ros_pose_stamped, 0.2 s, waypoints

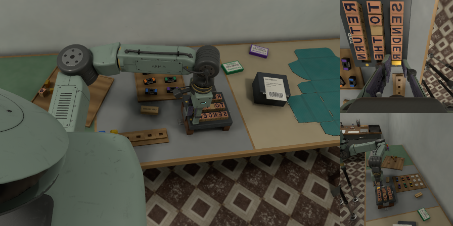R 528 -390 91, 0 0 -100, -100 -6 0, 27. Base. Camera -33 -188 865, 59 -12 -80, -11 -99 7
pose: {position: {x: 0.5280, y: -0.3898, z: 0.0907}, orientation: {x: 0.728, y: -0.686, z: 0.000, w: 0.001}}
gripper: {position: 0.0274}
base: {forward: 0.0000, left: 0.0000, turn_left: 0.000}

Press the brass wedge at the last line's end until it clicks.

pose: {position: {x: 0.5278, y: -0.3900, z: 0.0916}, orientation: {x: 0.728, y: -0.686, z: -0.001, w: 0.001}}
gripper: {position: 0.0384}
